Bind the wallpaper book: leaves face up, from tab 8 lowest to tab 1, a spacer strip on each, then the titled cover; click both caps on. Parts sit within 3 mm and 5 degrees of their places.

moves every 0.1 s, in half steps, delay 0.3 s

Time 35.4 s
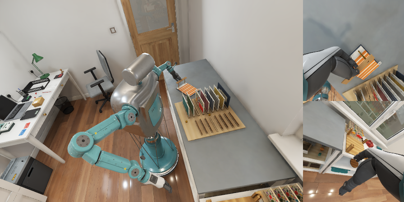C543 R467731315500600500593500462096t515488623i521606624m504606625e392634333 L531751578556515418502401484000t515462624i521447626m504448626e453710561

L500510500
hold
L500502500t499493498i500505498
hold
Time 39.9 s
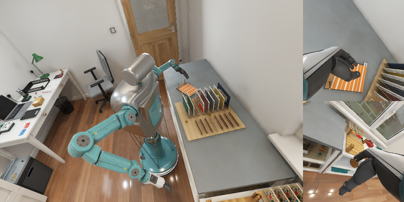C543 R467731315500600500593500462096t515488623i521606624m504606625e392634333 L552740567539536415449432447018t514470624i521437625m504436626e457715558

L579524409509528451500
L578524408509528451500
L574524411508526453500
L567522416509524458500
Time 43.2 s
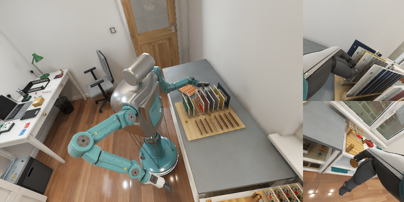C543 R467731315500600500593500462096t515488623i521606624m504606625e392634333 L590748515519526405402501480000t515460623i521449625m501448625e489733532

L492428523486496502500i497527484
L484438539475494502500
L475448559463490503500
L466456573455488508500
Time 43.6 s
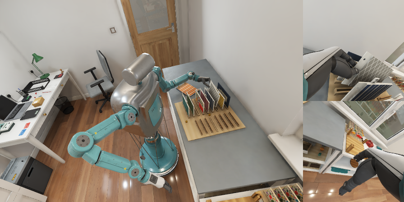C543 R467731315500600500593500462096t515488623i521606624m504606625e392634333 L589731516520524405402501479000t515460623i521448626m502449624e487731537

L453468582452488513500
L441480585453490520500
L428490586458494529500
L417498585463498538500
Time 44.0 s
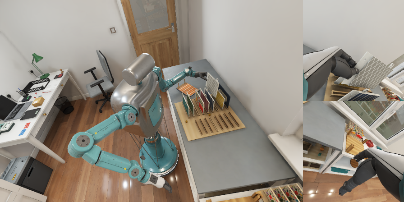C543 R467731315500600500593500462096t515488623i521606624m504606625e392634333 L584719529527499404404490473000t515460623i521449625m502449624e482732539

L411506582470502546500
L409512577477506551500
L415516571484508554500
L421520567487510556500
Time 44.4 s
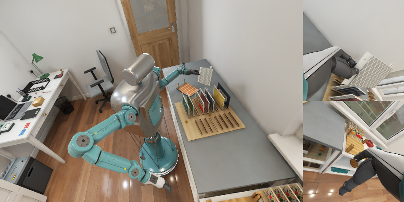C543 R467731315500600500593500462096t515488623i521606624m504606625e392634333 L568717547534479409411460476000t515460623i521449625m502449624e468728546

L429524562489512557500e470430561
L436528557492512556500
L444540549496512557500
L450552541497510558500t504464479m503512493
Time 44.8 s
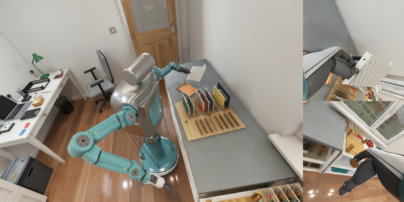C543 R467731315500600500593500462096t515488623i521606624m504606625e392634333 L550721562538482409433427487000t516460623i521449625m502449624e458715558

L459560532497508554500
L467564524498508547500
L475564517499508539500t503463479m498510494
L481560513500506533500
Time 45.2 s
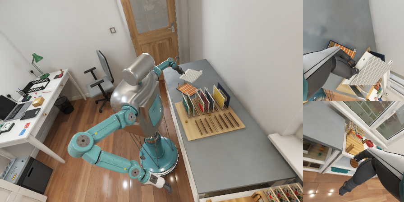C543 R467731315500600500593500462096t515488623i521606624m504606625e392634333 L539730572536494407468405494000t516460623i521449625m505449624e460704567

L485552509502504525500
L489544506501502518500
L494532504499500511500
L499520502500500504500
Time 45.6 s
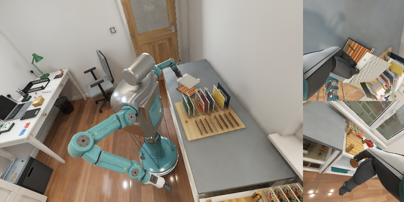C543 R467731315500600500593500462096t515488623i521606624m504606625e392634333 L533744576532502405495400496000t516461624i521449625m506449624e467701570

L500510500
hold
hold
Lt505463479i497525485m499512494
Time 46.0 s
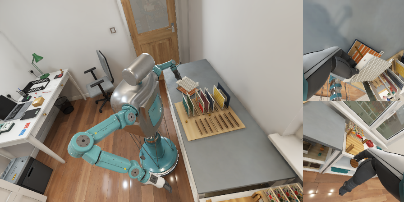C543 R467731315500600500593500462096t515488623i521606624m504606625e392634333 L532750576531504405502400496000t515461624i521449625m506449624e470701570

hold
hold
L500500500501500503500
L501502498504500506500
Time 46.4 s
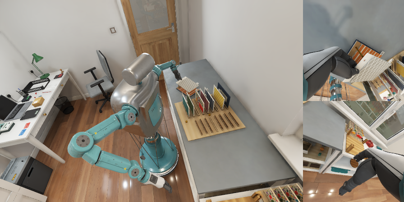C543 R467731315500600500593500462096t515488623i521606624m504606625e392634333 L532750576531505405502400496000t515461624i521449625m504449624e470701570

L501502498507500508500
L501502498507498510500
L500504500505498509500
L500508500503500503500
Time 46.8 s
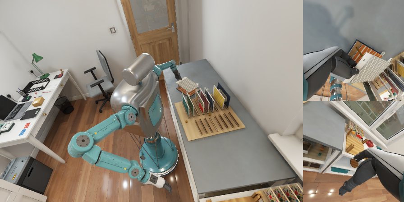C543 R467731315500600500593500462096t515488623i521606624m504606625e392634333 L532750576531508405505400494000t515461624i521449625m503449624e469701570

L500510500
L500510500
L500510500
L500510500
